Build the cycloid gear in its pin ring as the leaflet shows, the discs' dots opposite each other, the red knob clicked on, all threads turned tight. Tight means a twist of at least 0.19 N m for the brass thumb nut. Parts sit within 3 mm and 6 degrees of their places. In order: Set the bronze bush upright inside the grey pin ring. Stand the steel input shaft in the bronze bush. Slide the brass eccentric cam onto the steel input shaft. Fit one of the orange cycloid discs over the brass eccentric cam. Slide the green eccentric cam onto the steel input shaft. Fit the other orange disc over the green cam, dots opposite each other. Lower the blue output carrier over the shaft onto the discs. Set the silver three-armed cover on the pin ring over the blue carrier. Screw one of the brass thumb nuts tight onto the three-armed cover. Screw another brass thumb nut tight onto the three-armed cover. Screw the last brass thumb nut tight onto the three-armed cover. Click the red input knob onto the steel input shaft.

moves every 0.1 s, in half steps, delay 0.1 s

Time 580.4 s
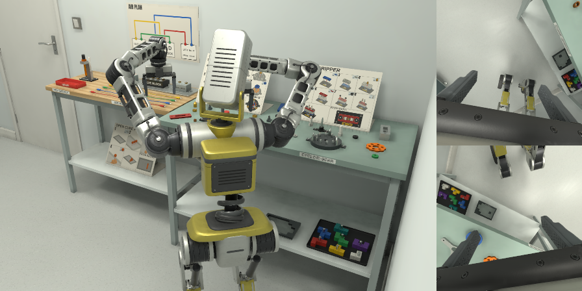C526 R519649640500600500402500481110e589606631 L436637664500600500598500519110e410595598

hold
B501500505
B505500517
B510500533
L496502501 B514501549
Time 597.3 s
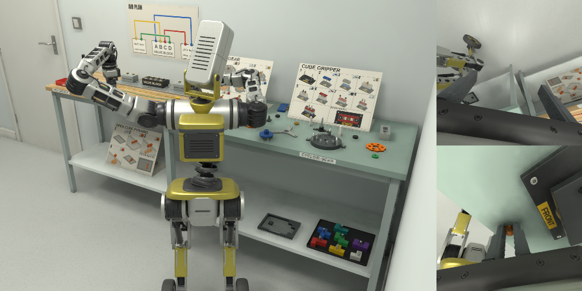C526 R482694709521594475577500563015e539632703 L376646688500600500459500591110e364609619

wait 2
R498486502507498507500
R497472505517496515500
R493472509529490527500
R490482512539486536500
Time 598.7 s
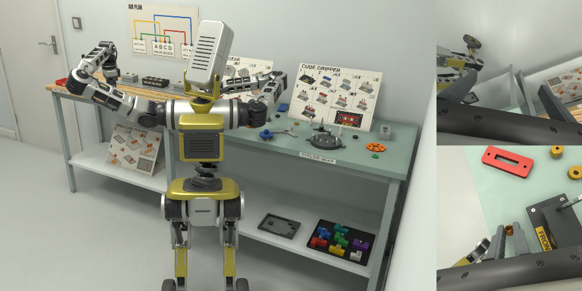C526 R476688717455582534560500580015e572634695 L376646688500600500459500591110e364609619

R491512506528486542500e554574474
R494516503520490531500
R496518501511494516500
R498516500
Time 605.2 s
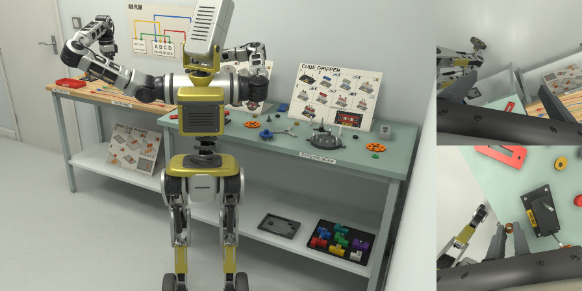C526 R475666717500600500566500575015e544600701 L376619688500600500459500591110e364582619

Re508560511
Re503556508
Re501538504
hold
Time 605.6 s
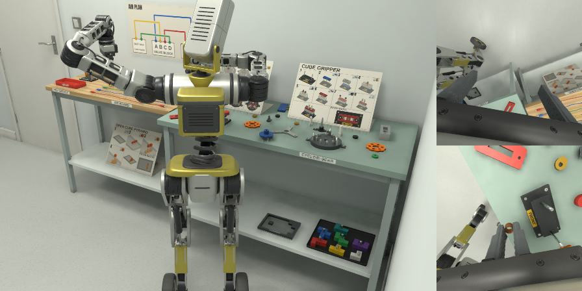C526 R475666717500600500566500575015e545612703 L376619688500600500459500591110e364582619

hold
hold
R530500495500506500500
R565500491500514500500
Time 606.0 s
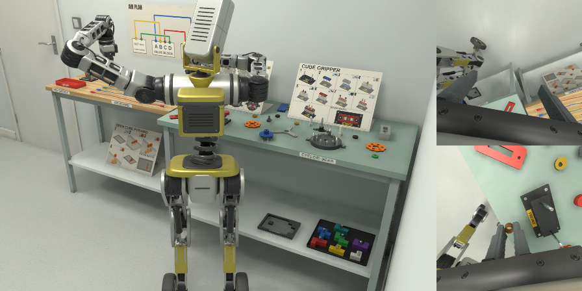C526 R475666717500600500566500575015e545614704 L376619688500600500459500591110e364582619

R599500487500522502500
R617500484500528500500
R624502480498532500500
R626500480498534498500
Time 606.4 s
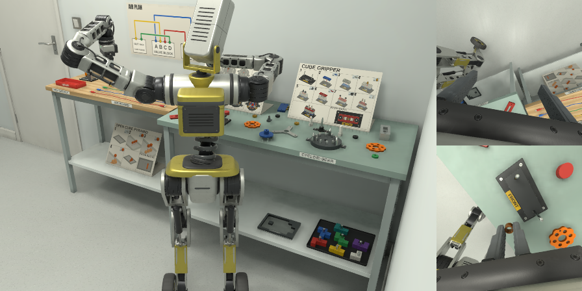C526 R496666714499600501578500563015e564614699 L376619688500600500459500591110e364582620

R627500482498538498500
R627500482500540498500
R629502482500542500500
R628502480498544500500
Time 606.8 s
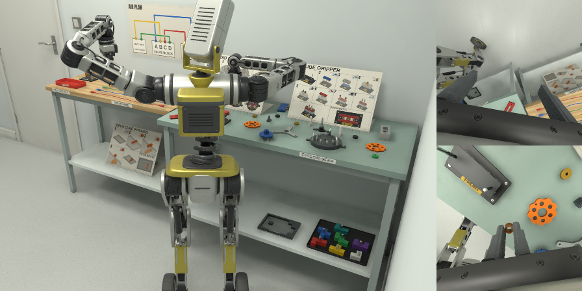C526 R523666709499600501592500539015e588615685 L376619688500600500459500591110e364582619

R626502476498546498500
R623502470500546498500e571504386
R621506463500546498500e562506378
R618508453500544500500e549510372
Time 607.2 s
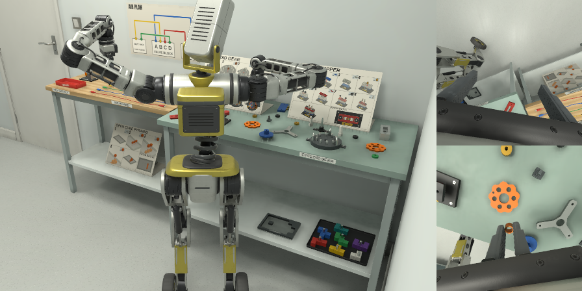C526 R550667703499600501600501506015e605617662 L376619688500600500458500591110e364582619

R614512444498544498500
R611512438500546498500
R608514434500546500500
R606514433500544500500e493510369
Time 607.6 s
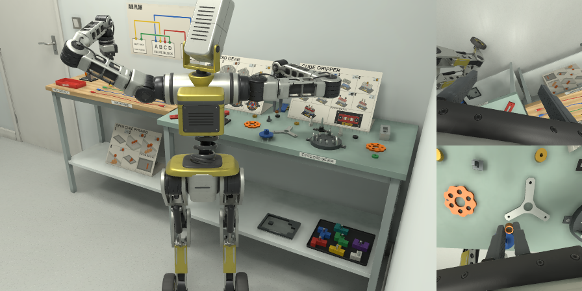C526 R574669690499600501596501472015e613620633 L376619688500600500458500591110e364582619

R608514432498542498500e481512379
R608514432498540498500e476512388
R606514433500536500500e469506404
R606516431500534500500e467504414
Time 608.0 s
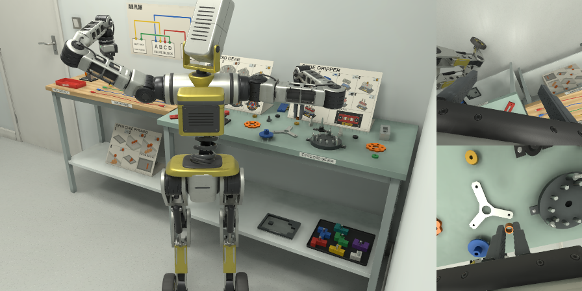C526 R596672676499600500583501445015e609622607 L376619688500600500459500591110e364582619

R606516433500532498500e467504429
R602514435500530498500
R581510449500522498500
R555508464498512498500
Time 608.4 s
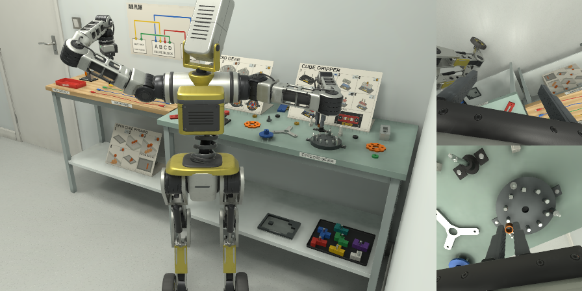C526 R618676661499600501568501427015e602623591 L376619688500600500459500591110e364581619

R531504482
R515502491500502500500
hold
hold
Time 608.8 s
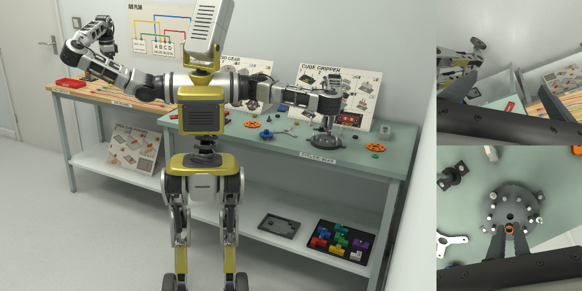C526 R623676657499600500566500425015e601622589 L376619688500600500459500591110e364582619

hold
R500498502
hold
R500516500
R500544498e500508500
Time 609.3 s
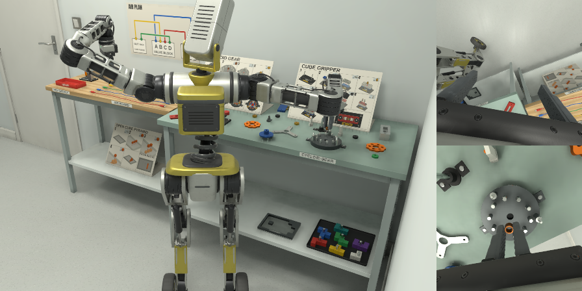C526 R623676657500600500566500425015e601622589 L376619688500600500459500591110e364581619

R502556498e500512502
R502550498e500512502
R500532500
R498516500
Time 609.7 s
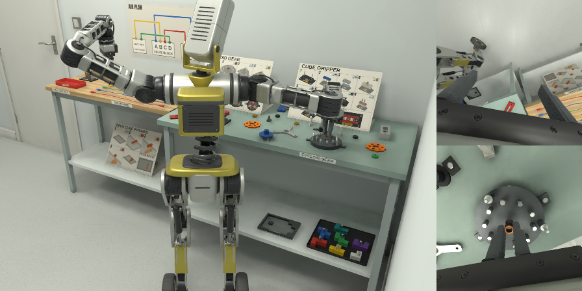C526 R624686657499600500566501425015e601624589 L376619688500600500459500591110e364582619

R500504500
hold
hold
R500502498
R500504498
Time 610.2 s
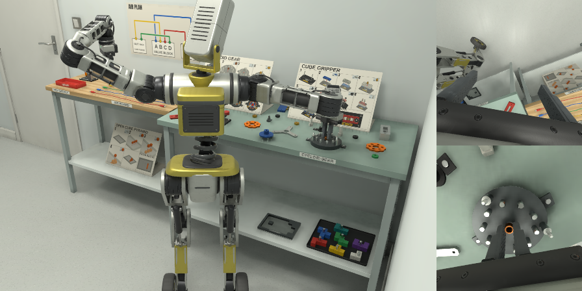C526 R623688657499600500566501425015e601624589 L376619688500600500459500591110e364582619

R500508498
R502510500
hold
R500502500500500498500
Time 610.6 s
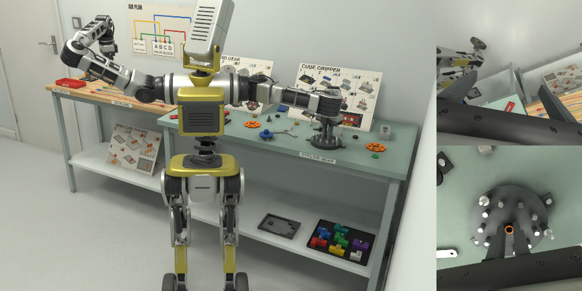C526 R623689657499600500566501425015e601624589 L376619688500600500459500591110e364582619

hold
hold
R500502500
R500504500500500500510
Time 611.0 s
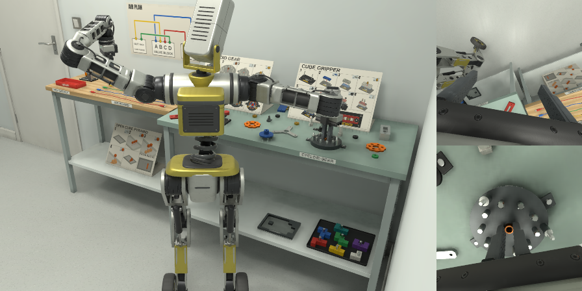C526 R623690657500600500566500425015e601624589 L376619688500600500459500591110e364582619

R500502500500500500507
hold
hold
hold
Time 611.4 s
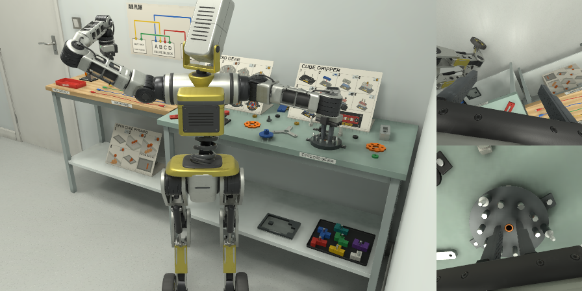C526 R624690657500600500566500425025e601624589 L376619688500600500459500591110e364582619

hold
hold
hold
R500466500
R499432506502498500503
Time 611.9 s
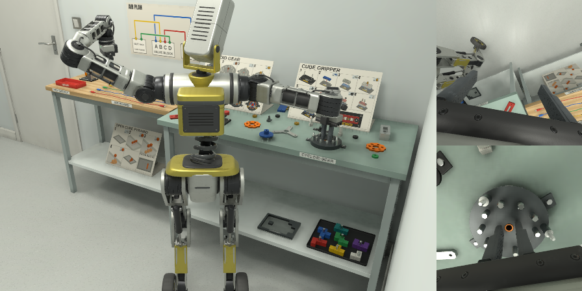C526 R623690657500600500566500425022e601624589 L376619688500600500459500591110e364582619

R492416534505490495500e508498513
R484426570510480490500e520500535
R476458606516472485500e530500558
R471490623520468484500e532502569
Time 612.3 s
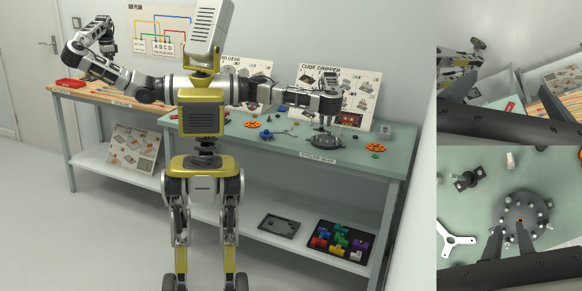C526 R622674667505600506573500432025e602623592 L376619688500600500459500591110e364582619

R470508609514474489500
R478506581509484494500
R487504543506494497500
hold
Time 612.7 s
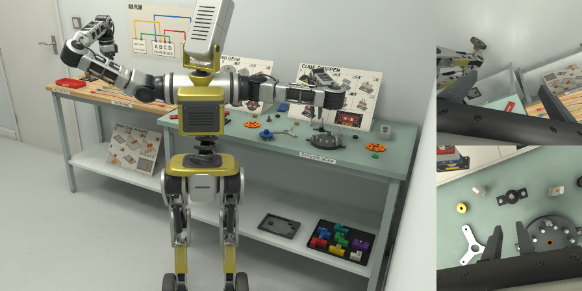C526 R617674687510598516583500444025e609622605 L376619688500600500458500591110e364582619

hold
hold
R516502509495530505500
R529504517491560508500
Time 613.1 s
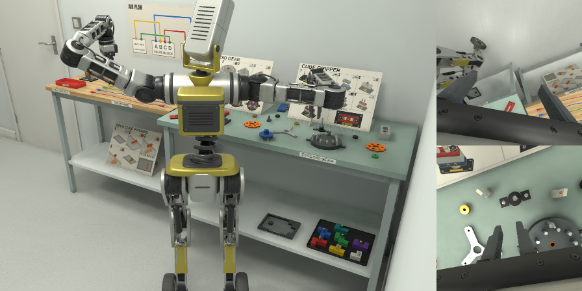C526 R617675688511598516582500442025e609622606 L376619688500600500459500591110e364582619

R534504520490576512500
R529502517490580514500
R530502519493580516500
R528506521495576515500
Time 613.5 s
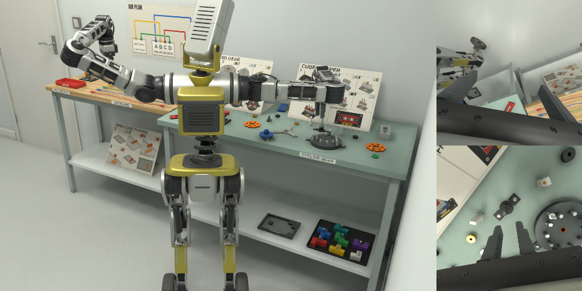C526 R623675692507600504539501408025e612621617 L376619688500600500459500591110e364582619

R521526517496558511500
R512546510497534507500
R507546503500516502500
R502532500500504500475e498506500
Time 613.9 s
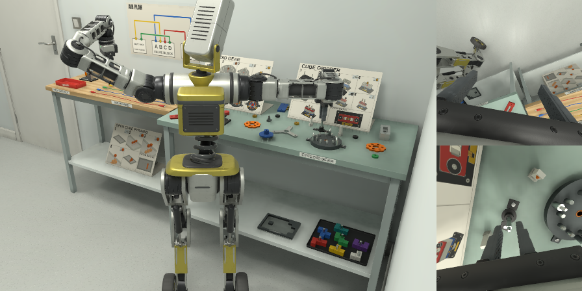C526 R628682695500600499503499400025e613620624 L376619688500600500459500591110e364582619

R500514498e498506498
R500504500e498502498
Re498500498
hold
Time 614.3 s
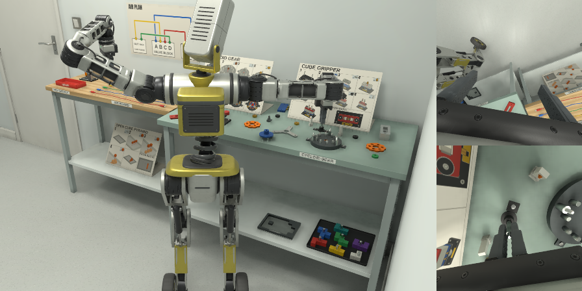C526 R628685694500600500502500400009e613621625 L376619688500600500459500591110e364582619

hold
hold
R500472500
R497440494
R486420476
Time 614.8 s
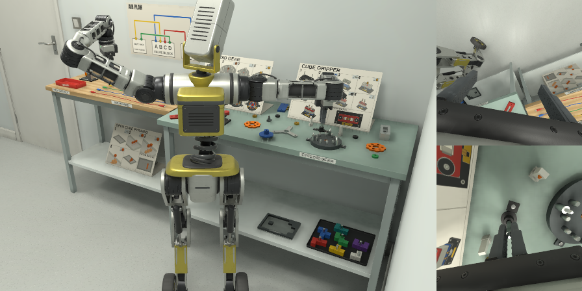C526 R628683694500600500502500400009e613621624 L377619688500600500459500591110e364582619

R477420451500502500500
R477448417500510500500e486512419
R485482391500524502500e476522397
R495500381500552502500
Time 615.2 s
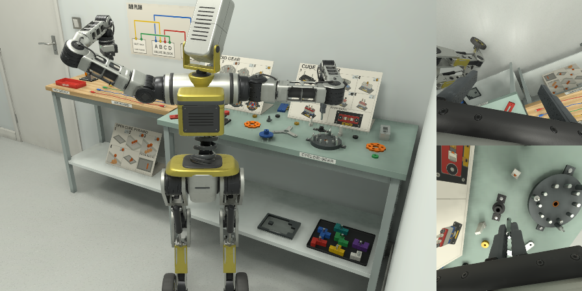C526 R624668685501600500499500400009e611622614 L376619688500600500459500591110e364582619

R502502386498574502500
R504502408498562500500
R503500437498538500500e472484444
R502500465498518500500
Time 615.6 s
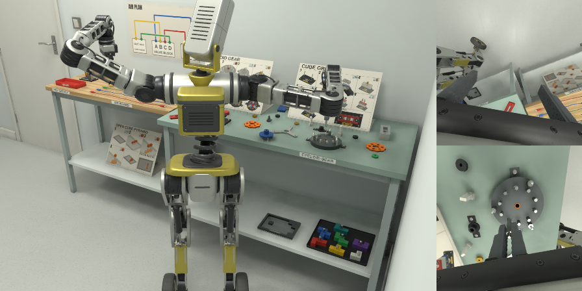C526 R623668662500600501459501409009e603625593 L376619688500600500459500591110e364582619

R502500486
R501500496500502500500
hold
hold
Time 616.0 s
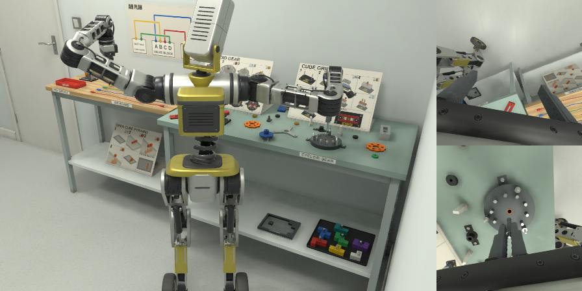C526 R623668657500600500452500413009e601622589 L376619688500600500459500591110e364582619

hold
R500524502
R500548500
R500560500
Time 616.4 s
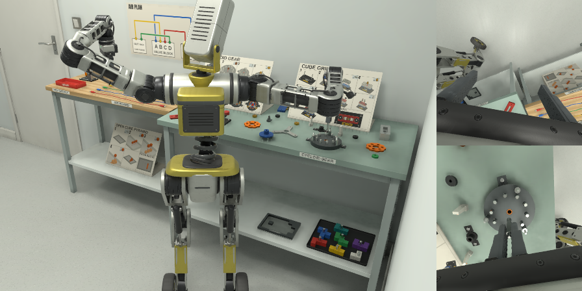C526 R623669657500600500451500413009e601622589 L376619688500600500459500591110e364582619

R500556500e497510496
R500542500
R500524500
R500510500
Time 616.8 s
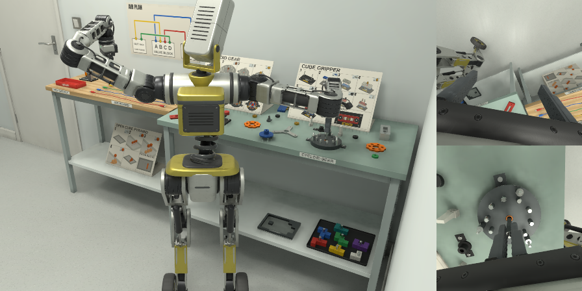C526 R623680657500600500451500413009e600624589 L376619688500600500459500591110e364582619

hold
R500500500
hold
R500502500
R500508500
R500516500
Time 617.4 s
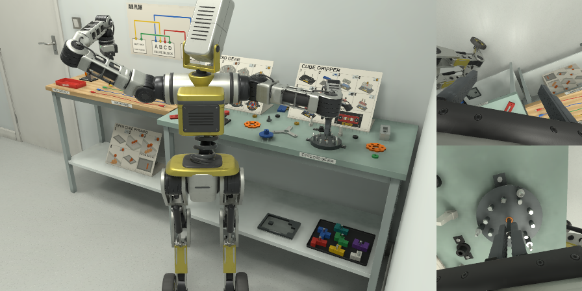C526 R623682657500600500451500413009e600624589 L376619688500600500459500591110e364582619

R500512500
hold
hold
R500502500500500500513
hold
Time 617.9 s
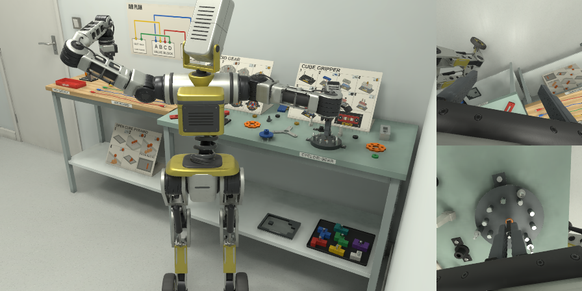C526 R623684657500600500451500413009e601623589 L376619688500600500459500591110e364582619

hold
hold
R500482500
R498450502
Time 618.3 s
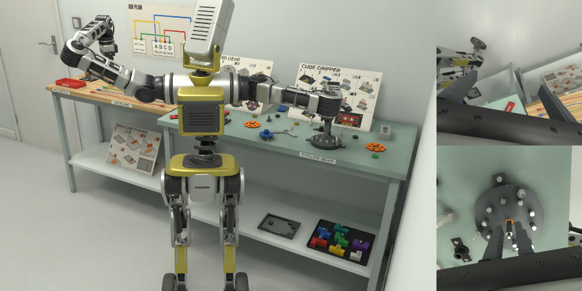C526 R623684657500600500451500413022e601624589 L376619688500600500459500591110e364582619

R482422511500492500522e503498504
R456408530500482500500e514498522
R430424551500474500500
R406460565498470500500
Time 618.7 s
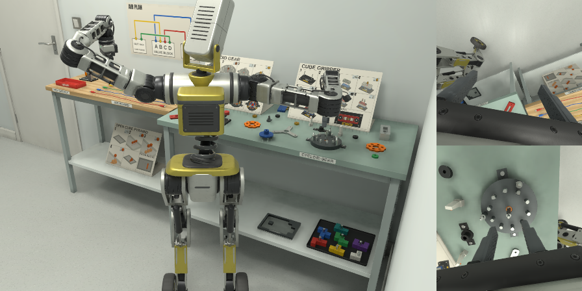C526 R619670660500600501456501410044e602623590 L376619688500600500458500591110e364582619

R393490575500466502500
R390506578500464502500
R390512578500462500500
R390512578500460500500
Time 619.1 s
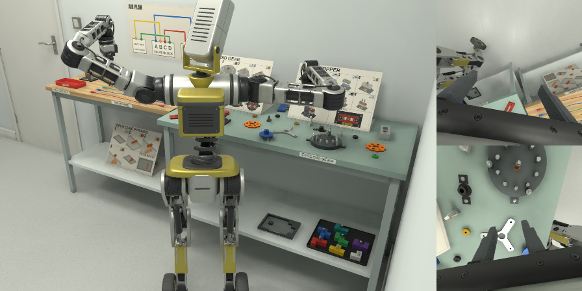C526 R601665673500600500476500403044e608621604 L376619688500600500459500591110e364582620

R389512576500458502500
R389512576500458502500
R390512578500456502500e492496639
R390510578500456502500e478492640 Le498494498
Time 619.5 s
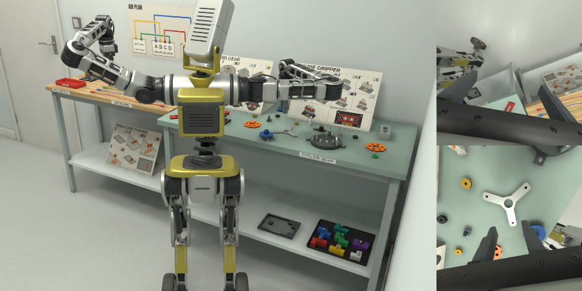C526 R578668690500600500506500400044e613620631 L376619688500600500459500591110e364582620

R389512576500456500500e463492636
R392512578502454500500
R392512578502454500500
R392510578502456502500
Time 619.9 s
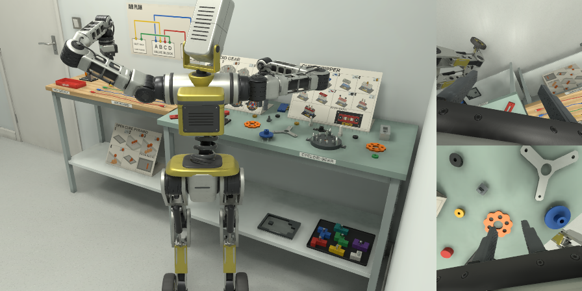C526 R552670709500600499542499409044e606619661 L376619688500600500459500591110e364582619

R392510578500456502500
R392512578500456502500
R392512578502458500500
R392512578502460500500
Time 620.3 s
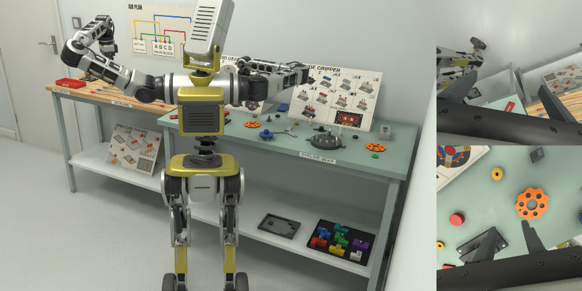C526 R529673726500600499569499427044e589621685 L376619688500600500459500591110e364582619

R392510578502462502500
R392512580502464502500
R394512579502466500500
R396512577502470500500
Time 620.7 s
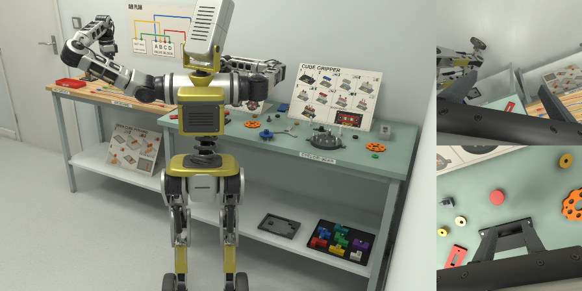C526 R506675742500600500586500449044e564622700 L376619688500600500459500591110e364582619

R406510569502476502500
R426508555502482502500
R454506538502490500500
R481502520502496500500
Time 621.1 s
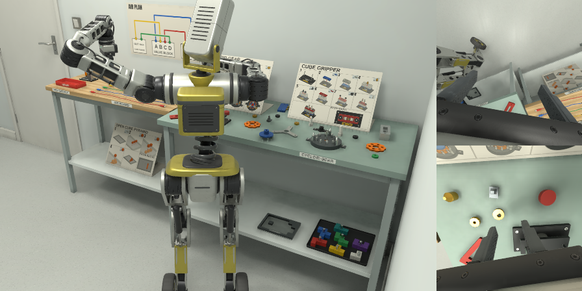C526 R486677757500600499594500466044e536622704 L376619688500600500459500591110e364582619

hold
hold
hold
R500500502
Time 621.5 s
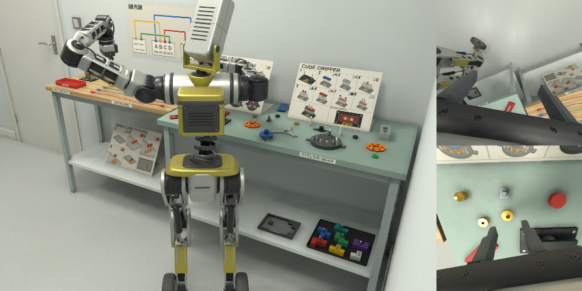C526 R484678759500600500595500468044e531622704 L377619688500600500459500591110e364582619

R500504502
R498524500
R496550501
R494566503
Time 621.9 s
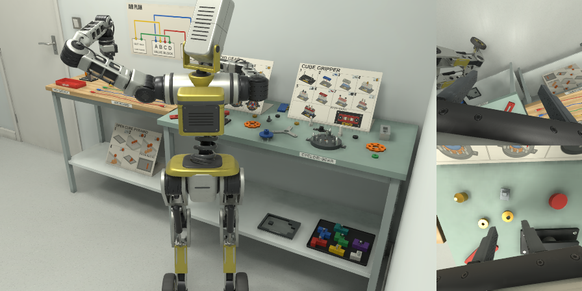C526 R484679759500600500595500468044e530623704 L376619688500600500459500591110e364582619

R496568503
R496552501
R498534500
R500516500
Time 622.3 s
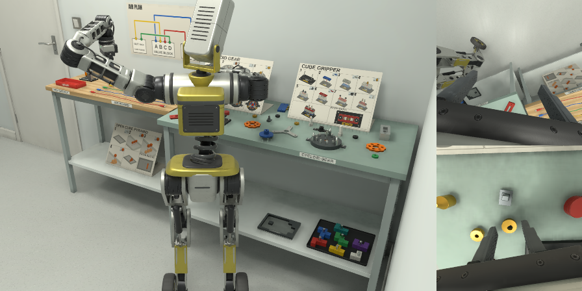C526 R483692759500600500595500468044e527630703 L376619688500600500459500591110e364582619

hold
R500500500
R500500500500500500490
hold
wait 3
